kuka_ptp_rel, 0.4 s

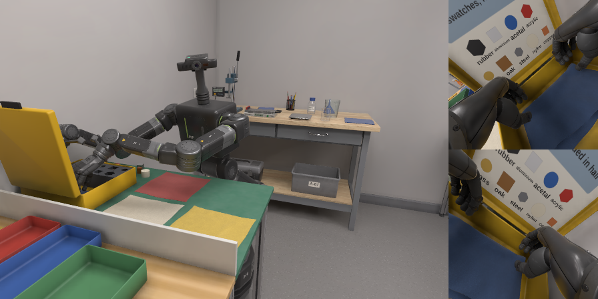R joints 69 19 -21 67 39 -71 -8, 735 -216 851, 18 7 -98, 92 35 19, 25, tips 15 27 124, 21 67 125, 4 67 126, -12 68 121, -28 70 109. L joints 88 5 -74 71 32 -74 72, 677 -63 851, 19 -13 -97, -98 -7 -19, 26, tips 14 -26 125, 21 -67 125, 4 -67 125, -13 -68 122, -28 -70 109. Torso joints 171. Base. Camera 1084 974 1307, -74 -61 -29, -64 77 2

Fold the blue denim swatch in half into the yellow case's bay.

R: PTP_REL {A1 0.10, A2 -0.06, A3 -0.48, A4 0.44, A5 -0.82, A6 -1.03, A7 1.02}
R: GRIP(25.2)
L: PTP_REL {A1 0.04, A2 -0.23, A3 -0.02, A4 -0.23, A5 0.25, A6 -0.41, A7 -0.33}
L: GRIP(26.2)
